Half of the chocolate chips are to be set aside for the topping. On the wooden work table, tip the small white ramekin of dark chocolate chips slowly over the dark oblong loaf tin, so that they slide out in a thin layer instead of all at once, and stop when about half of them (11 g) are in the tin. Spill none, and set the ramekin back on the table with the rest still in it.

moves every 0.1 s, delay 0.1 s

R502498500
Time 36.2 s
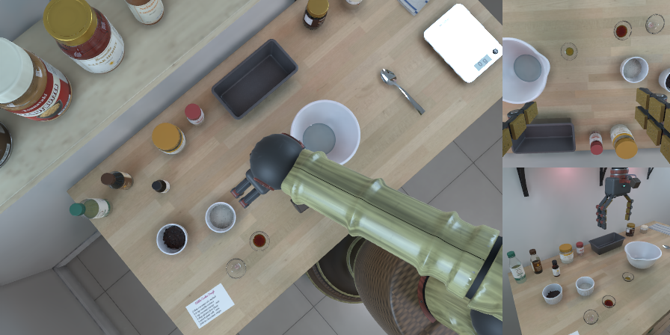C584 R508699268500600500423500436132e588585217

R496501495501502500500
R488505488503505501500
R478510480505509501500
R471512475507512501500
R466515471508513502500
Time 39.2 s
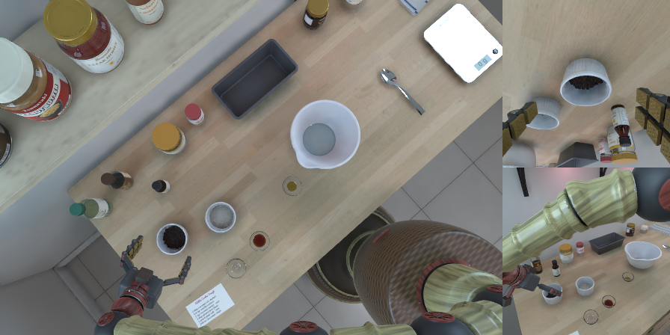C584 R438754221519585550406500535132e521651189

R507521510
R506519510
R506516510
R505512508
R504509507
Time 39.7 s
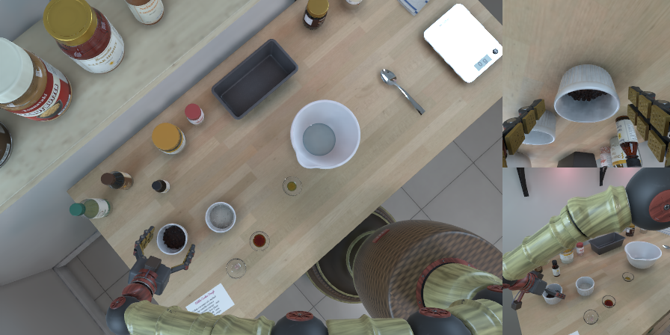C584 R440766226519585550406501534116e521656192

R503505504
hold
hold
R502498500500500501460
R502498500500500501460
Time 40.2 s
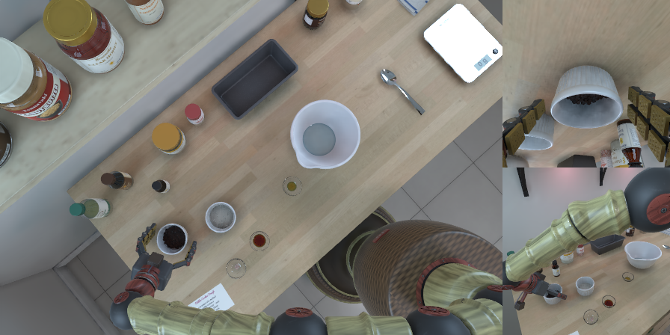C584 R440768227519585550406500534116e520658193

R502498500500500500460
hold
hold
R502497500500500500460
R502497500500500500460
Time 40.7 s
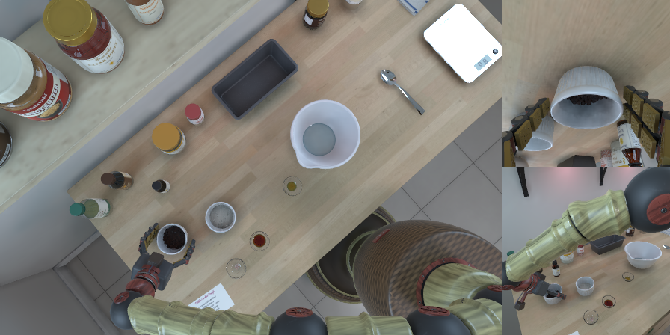C584 R440768227519585550406500534101e520658193

R502497500500500500460
R502498500500500500460
R502498500500500500490
R502498500500500500490
R502498500500500500490
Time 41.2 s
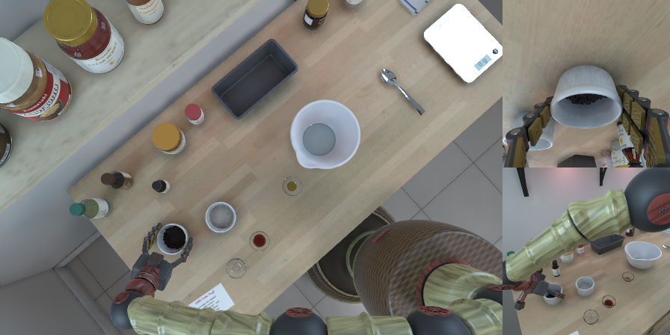C584 R440768227519585550406500534087e520658193

hold
hold
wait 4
R503497500
R504497500
hold
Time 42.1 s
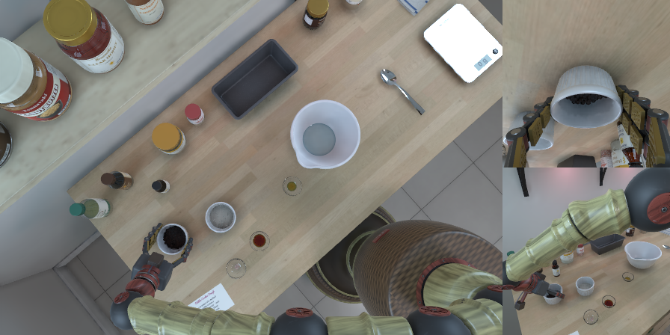C584 R441768227519585550406500534087e520657193

hold
R502496500
hold
R502493500
R502483500
R502470499
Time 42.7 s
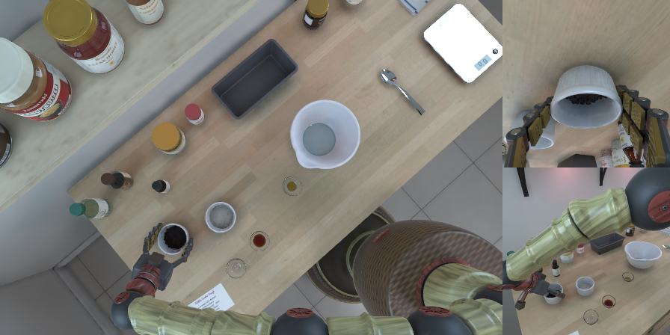C584 R441767227519585550406501534087e521656193

R501458499
R503452501500500501500
R508449506499499501500
R516452514499499502500
R526464525498500505500
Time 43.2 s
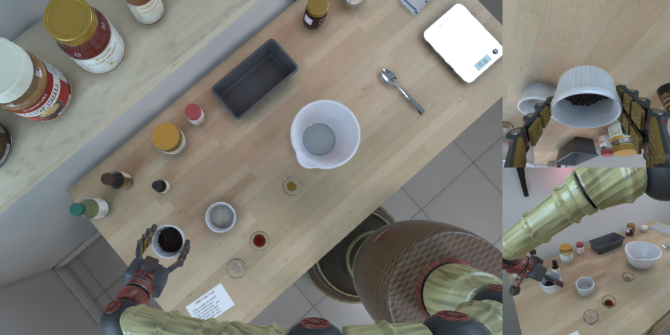C584 R442747228517585550406499533087e526641193

R535477533496500507500
R540488537496500507500
R540492538496499507500
R538496538496499507500
R535497540496500507500
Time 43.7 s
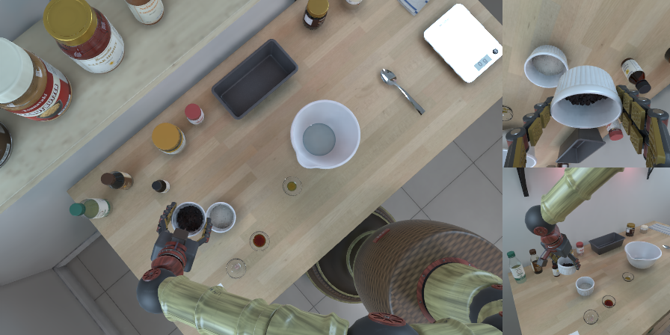C584 R460737245505589545406489532087e544617203

R532498543496500507500
R528498547496499508500
R524497549496499508500
R520497551496500508500
R514497552496500508500
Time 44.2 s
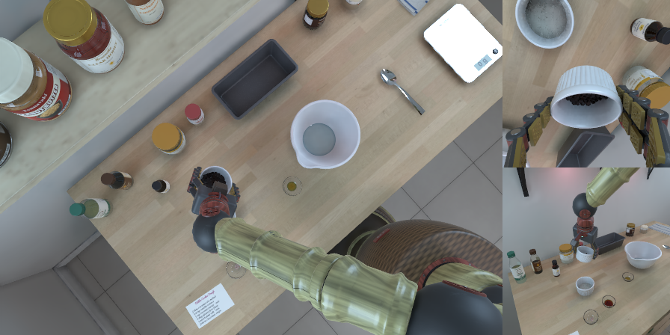C584 R476737269491592537408478532087e560607216

R510497553496499508500
R507498553496499507500
R505498554496499508500
R506500554496499509500
R508500554496500510500
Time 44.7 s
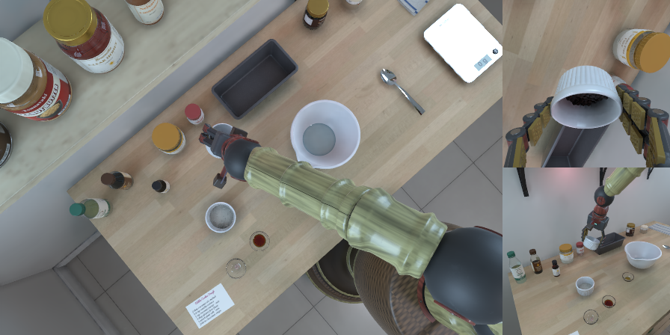C584 R481737297477593529411468533087e566607232

R511503552495500511500
R512504550494499511500
R514507547494499511500
R514507541495499511500
R514507533495499511500
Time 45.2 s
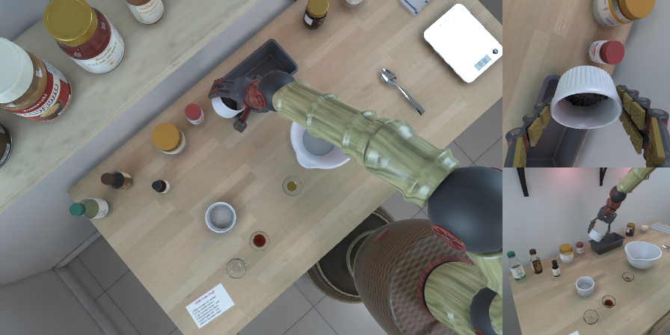C584 R486740325459589519418455536087e572614251

R512505524496499509500
R507503512
hold
hold
hold
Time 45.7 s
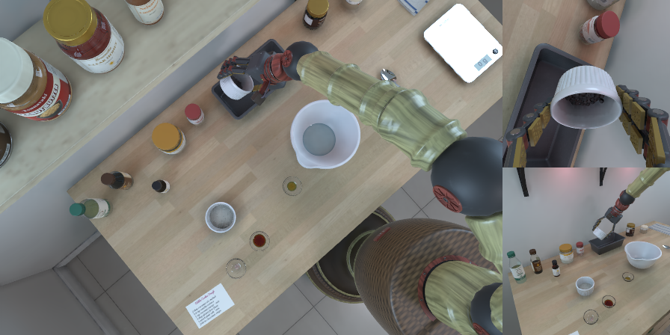C584 R490743337449585514424447538087e577622259

hold
hold
R502498499499500501500
hold
hold
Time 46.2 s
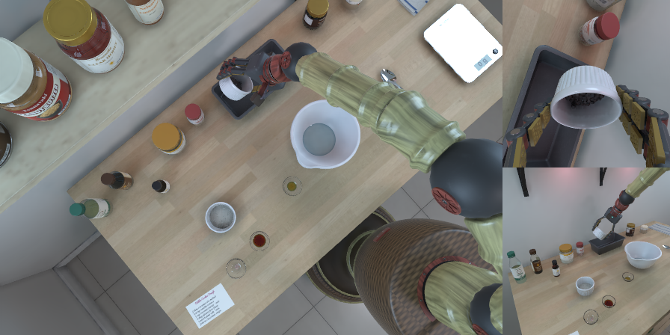C584 R490743336449585514424448538087e577622259

hold
hold
hold
R501498499498500504500
R501498499495500509500
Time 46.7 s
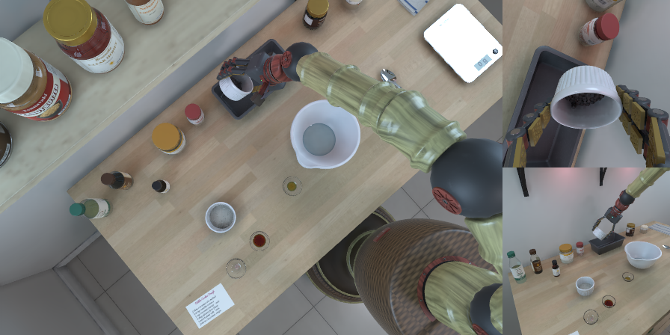C584 R490743336448585514424447538087e577622259

R502497500493500511500
R502495500493500512500
R502495500493500512500
R502495499493500511500
R501495499494500511500
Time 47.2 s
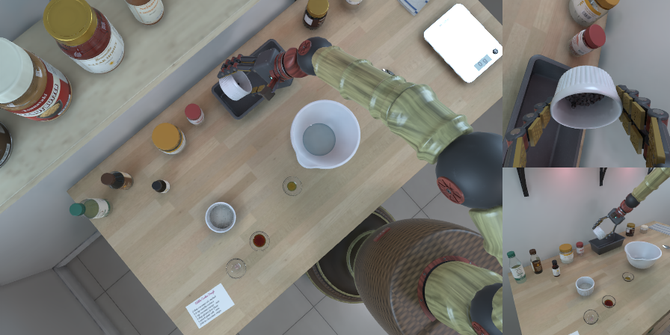C584 R490742336434575505435439544087e581627262

R501496499494500512500
R501496499493500512500
R501496499493500511500
R501496500494500511500
R502497499494500511500
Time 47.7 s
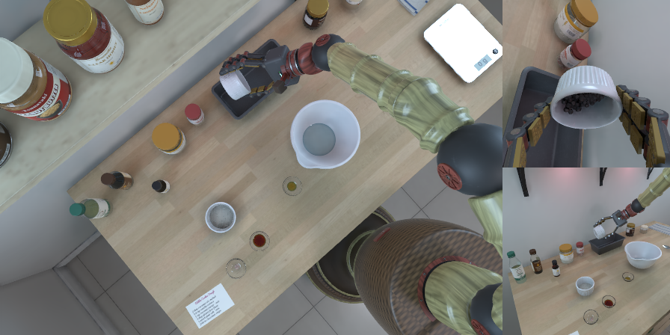C584 R490741336420559497448432552087e585633267

R502497499495500509500
R501496499496500507500
R501498498497500505500
R501499498497500505500
R501498499497500506500
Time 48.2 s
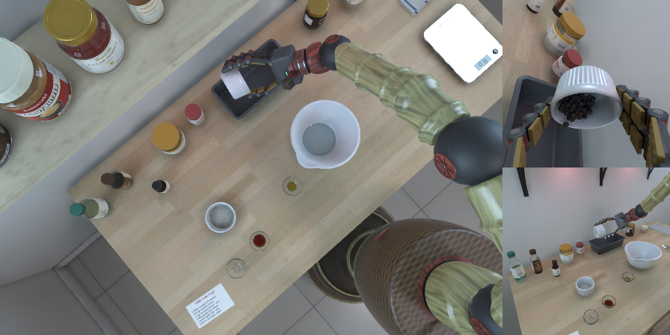C584 R490740336412546493459430558087e587639270

R502498500497500506500
R503498500497500506500
R503497500497500506500
R503498500496500505500
R502499500496500505500
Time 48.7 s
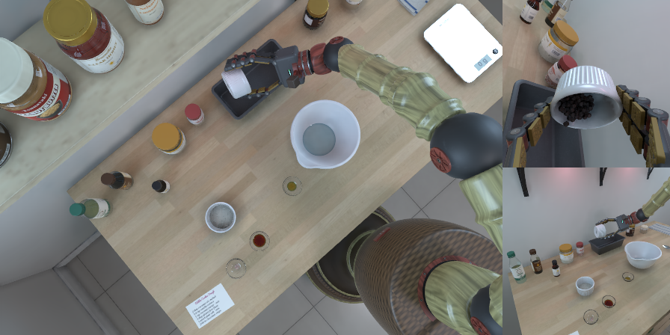C584 R491740337407536490466429562087e588644273

R502498500497500506500
R503499500497500505500
R503499500496501502500
R502499501494502499500
R502499501493502497500
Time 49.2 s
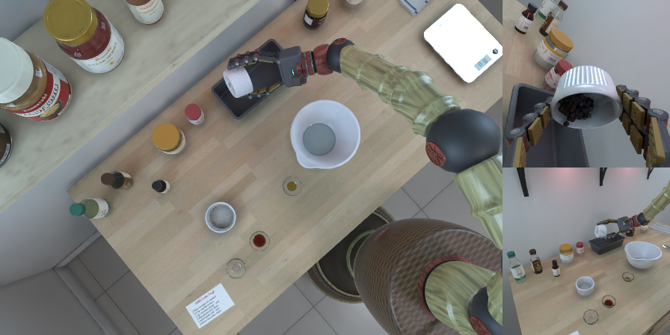C584 R492741337405528489472431567087e589648276

R503500500493502496500
R503500501493502496500
R503500501493502497500
R502501501492502497500
R502501501492502497500
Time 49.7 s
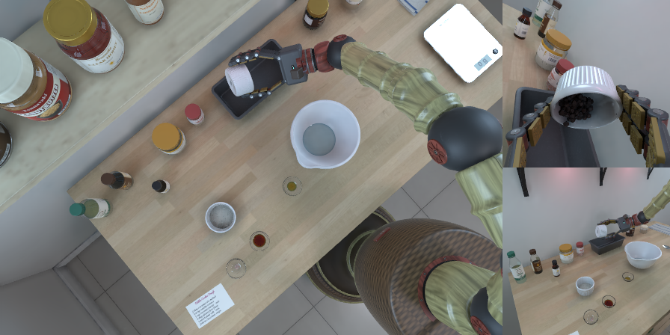C584 R493742338406532488471442576087e589647276

R502500501493501497500
R503500501493501497500
R503500501493502497500
R503500501493502497500
R502500500492502498500
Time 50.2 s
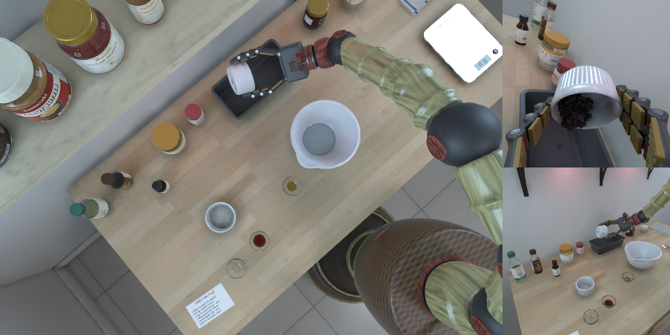C584 R494743339408535486470455584087e589647278

R502501500492502498500
R503500501493502498500
R503499501493502497500
R503500500492502497500
R503499501492501498500
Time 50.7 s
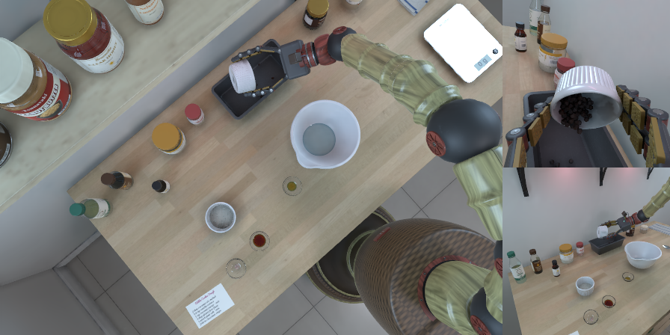C584 R495745341409538484472470591087e589648280

R503499501493501498500
R502499501494502498500
R501498500496501499500
R501497499
hold
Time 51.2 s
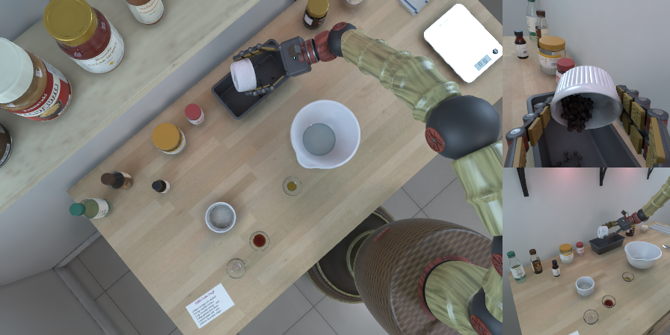C584 R496745342410539481473483595087e589648281

hold
hold
hold
R500498498
R499497498
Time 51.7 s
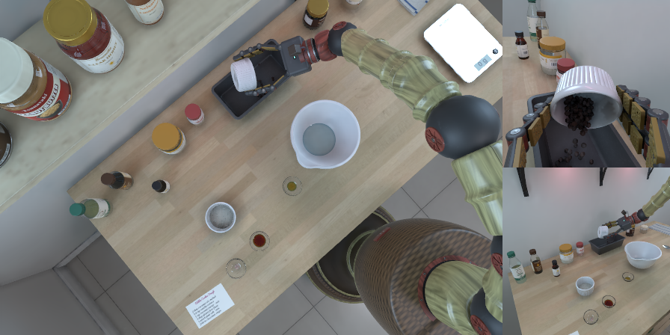C584 R496745342410539481473483595087e589648281

hold
hold
R501498498
hold
hold
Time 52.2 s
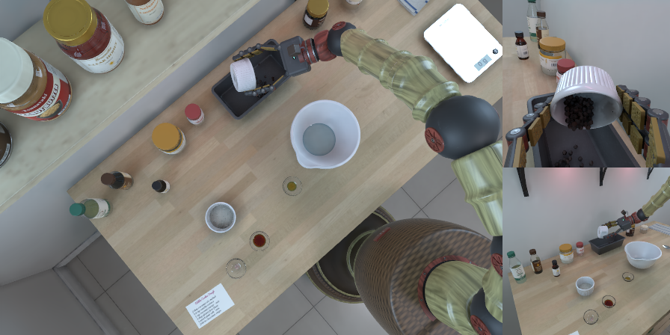C584 R496745341410539481473483595087e589648281

hold
R502498500497501499500
R503499501494502498500
R504499502493502498500
R504498502493501498500
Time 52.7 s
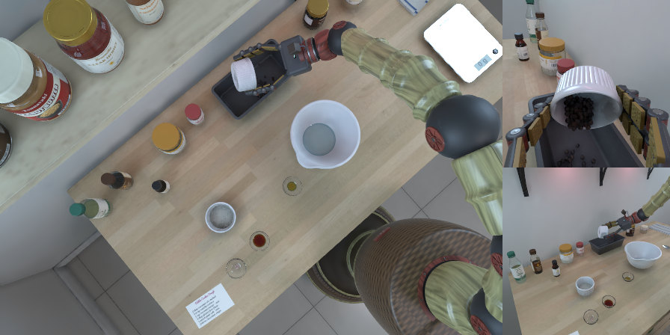C584 R496745342410539481474487596087e589648282

R503498502492501498500
R503498502492502498500
R503498502493502498500
R504497502493502498500
R504498501493501498500
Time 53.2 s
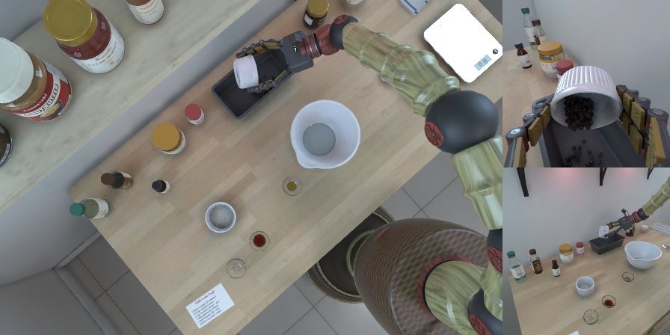C584 R498745343411540478476501597087e590650284

R503497501493501499500
R502497501496501499500
hold
hold
hold
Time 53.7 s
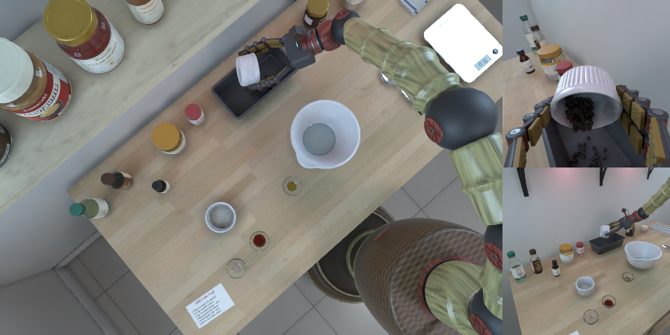C584 R499745345412540476479512597087e590651285

hold
hold
hold
R502497499497501500500
R503497501493501499500
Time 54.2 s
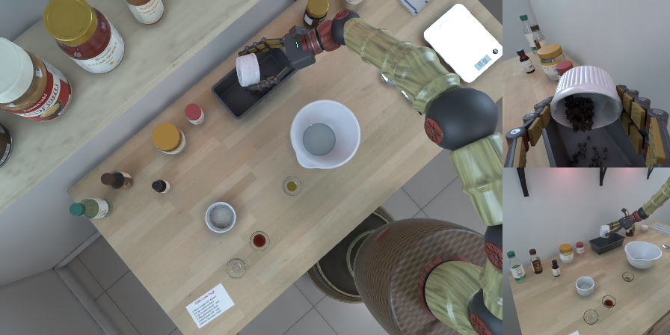C584 R499745345412540476479512597087e590651285

R504497502492501499500
R504497503493502500500
R504496502493502500500
R503496501492502499500
R503495501492502499500
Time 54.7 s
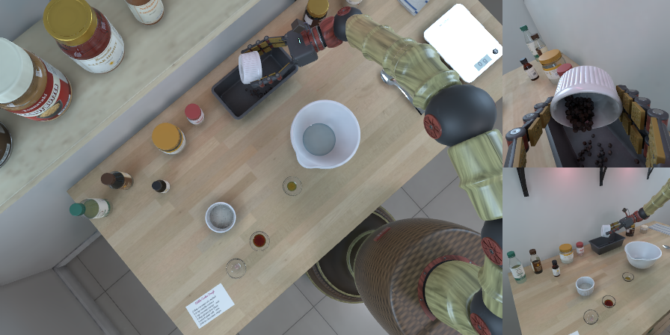C584 R501745346411537473481525595087e591653287

R503496501492501499500
R503496501493501499500
R503496502494502499500
R502496500496501500500
hold
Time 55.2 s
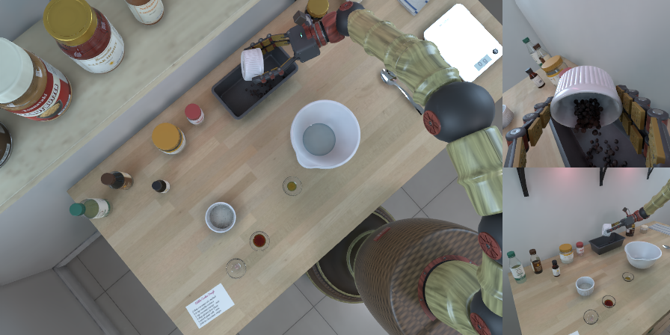C584 R503744348411535470485539591087e592655289

hold
R500498499
hold
Re499510499
hold
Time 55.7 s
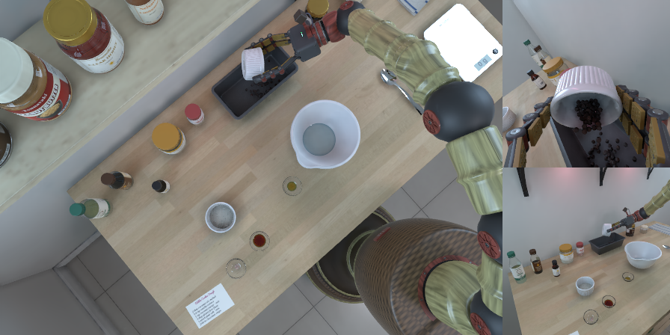C584 R503744348411535470485540590087e592656290

hold
hold
hold
hold
hold
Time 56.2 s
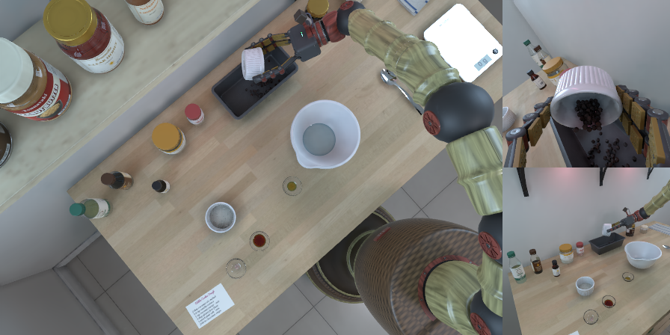C584 R503744348411535470485540590087e592656289

R499498498503500494500
R497499497506499488500
R495498497509498485500
R496499497510497484500
R497498498511496484500
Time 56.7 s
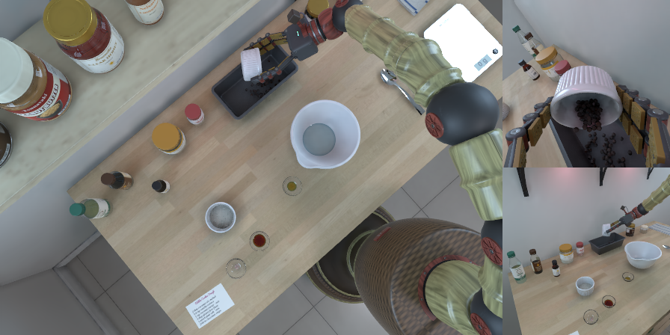C584 R502744348417549472489535593087e590649287

R499497498511496485500
R500497498512495485500
R501496498513494486500
R501496499514493487500
R500496498513492488500
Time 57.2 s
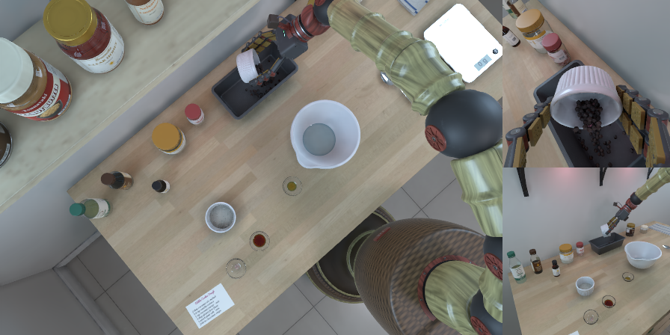C584 R501744347437575479489518598087e584638280

R501497498513491488500
R500497498513490489500
R500496495513490489500
R498494491512490489500
R494490483511490488500
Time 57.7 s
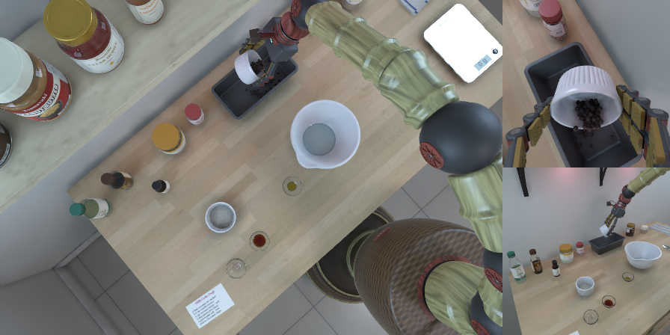C584 R501744347458590490474499597087e578631273

R489489473509490486500
R485486461507490485500
R483486452506490485500
R485488446506491486500
R488491444505491488500
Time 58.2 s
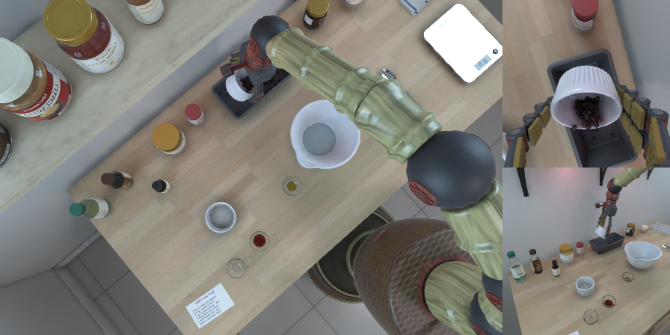C584 R494739331483599500455493589087e568622260

R492494443504491490500
R493495444504491491500
R495497444504492492500
R495498444504492492500
R494498445504492493500
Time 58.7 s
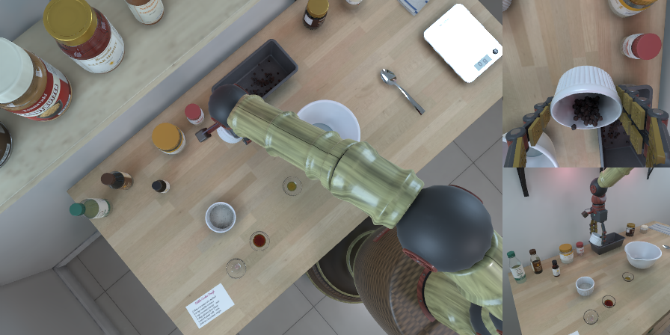C584 R488737301502600509440494580087e560614241

R492498445504492493500
R487498446504491493500
R484498447505491493500
R478498449506491493500
R475497452506492494500
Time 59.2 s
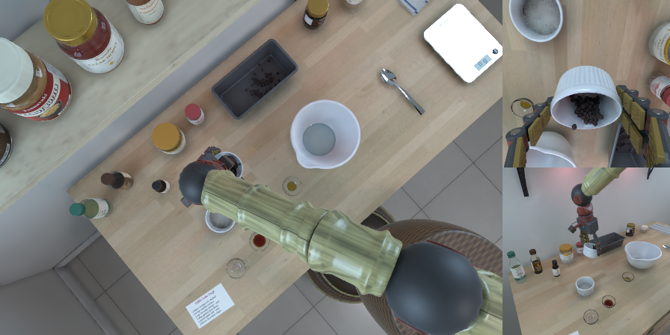C584 R481737272513597519428496569087e554612224

R471498454505492494500
R467498457505491494500
R464498459506491494500
R462498461507492496500
R463500461507491496500
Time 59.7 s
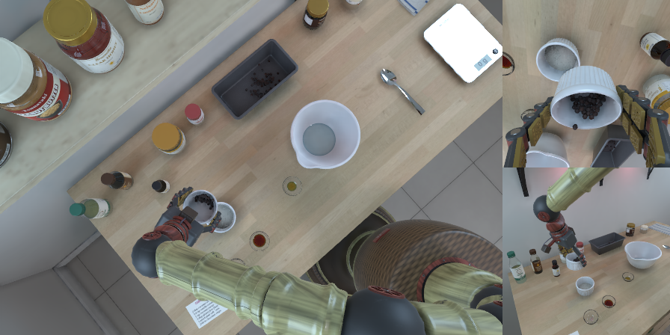C584 R466736250520593531418499557087e540621209

R464504462507491496500
R465513464506491496500
R469524469506490497500
R481538481504491499500
R494547491502493500500
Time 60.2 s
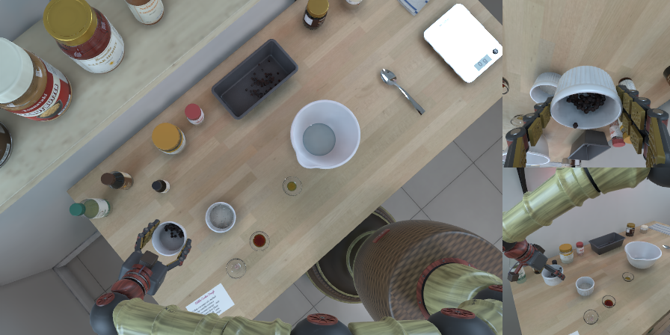C584 R443743229522585547409501542087e525641195

R501546499500495501500
R503538501
R503527501
R502519500
R501508500
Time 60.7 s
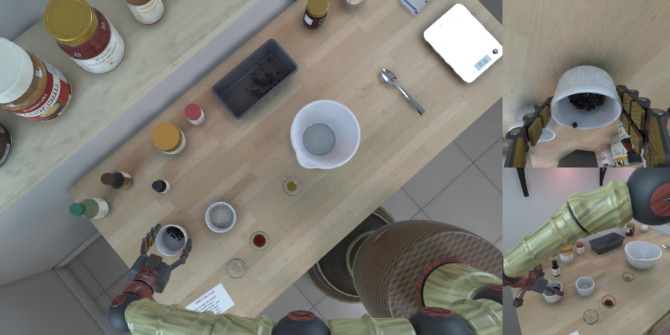C584 R441765227519585550406500535087e521655192

R502501500500499500500
hold
hold
hold
hold
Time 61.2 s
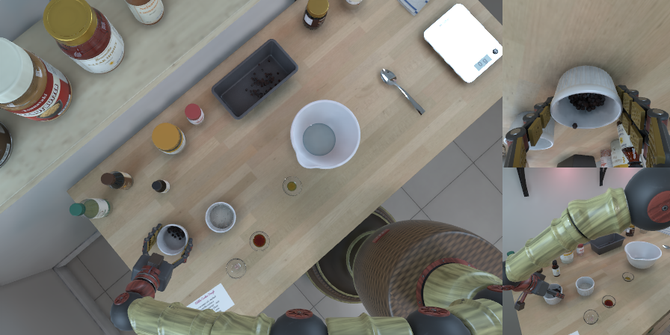C584 R441768227518585550406500534087e520657192

R503497500
R503497501
R503497501
hold
hold
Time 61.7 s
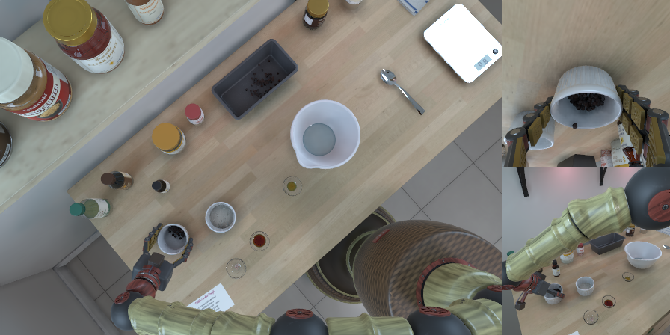C584 R441768227518585550406500534087e520656192

hold
R502498500500500500529
hold
hold
hold
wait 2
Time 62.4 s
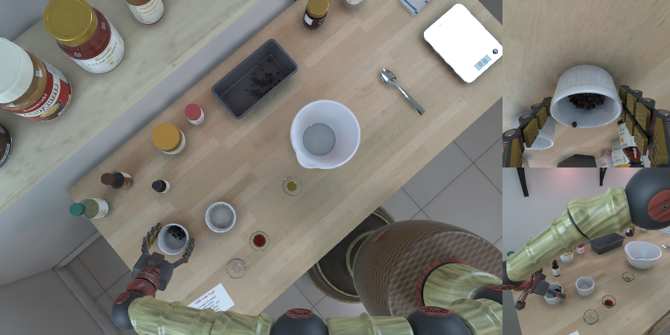C584 R441768227518585550406500534098e520656193

hold
hold
R501494497
R499486493
R498477489
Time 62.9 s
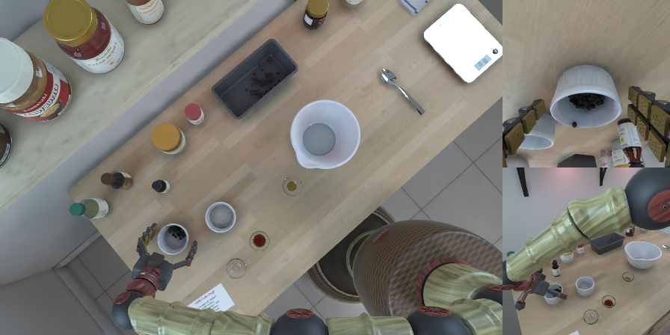C584 R441767227519585550406500534116e520656192

R497472486
R497467485
R497461486
R497459488
R498459491
